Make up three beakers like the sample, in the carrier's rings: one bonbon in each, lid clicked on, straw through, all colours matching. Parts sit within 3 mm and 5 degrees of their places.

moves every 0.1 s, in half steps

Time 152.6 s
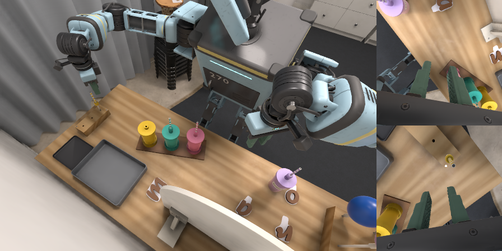C557 R409655394501600500456501590027e426615466 L556621314501600499403500475028e628587299

R442516525
R463510517
R483506508
hold
hold
hold
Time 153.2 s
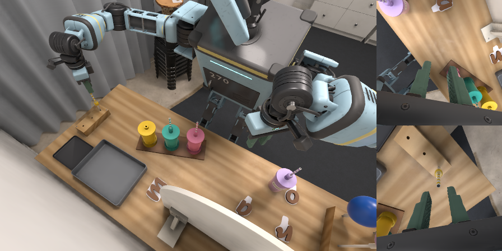C557 R402657397500600500456500590027e427616468 L556621314501600499403501475028e628587299

hold
hold
R501498498
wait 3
R492516498
R489536495502500501500
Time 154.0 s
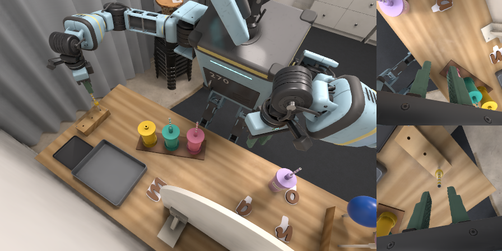C557 R401658396500600500456500590027e427616468 L556621314501600499403500475028e628587299

R492560498
R498574499
R499576502e501508503
R500568500
R500552500
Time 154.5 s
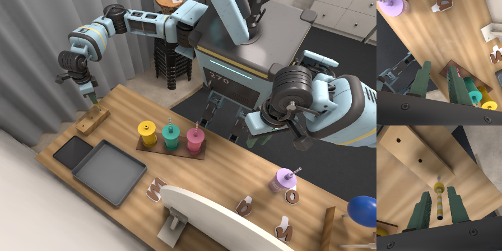C557 R400676396499600500457499590027e427619468 L556620314501600499403500475028e628587299

R502536501
R500516500
hold
hold
R500500500501500498489
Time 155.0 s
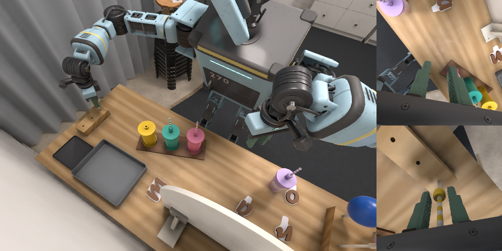C557 R400681396499600500457499590027e427620468 L556621314501600499403501475028e628587299

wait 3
R500500500500500500497
hold
hold
R500480500
R500458500
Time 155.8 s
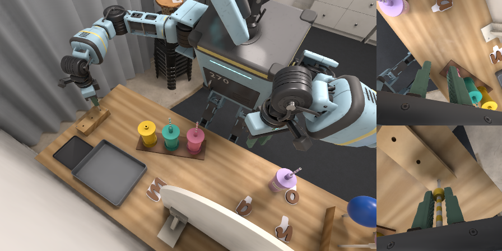C557 R400678396500600501457499590018e427619467 L556621314501600500403501475028e628587299

R501442498
R507434497
R523424486
R542420474
R557420465500500500500
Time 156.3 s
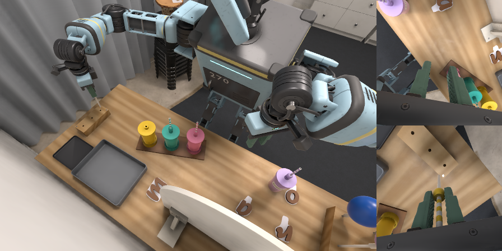C557 R407658392500600500456500590018e426616466 L556621314501600499403501475028e628587299

R567424459e492476467
R574432456500500500500
R578438454
R584450451
R588460448
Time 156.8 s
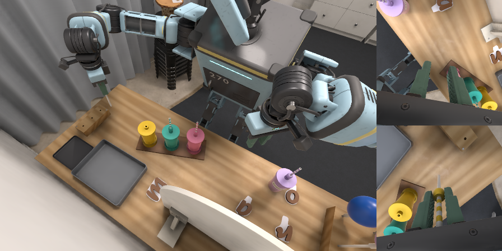C557 R426642381500600501456499590018e424611454 L556621314501600499403501475028e628587299

R592472446
R593484444e501480430
R594494443e505480428
R595500445e508484425
R591508448498500499500
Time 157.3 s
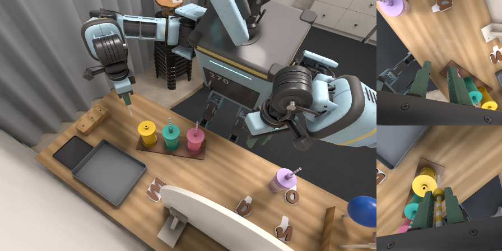C557 R454638364500600501456499590018e425606433 L556620314501600499403501475028e628587299

R583514453
R559522466
R531524479
R511516493
R503506499
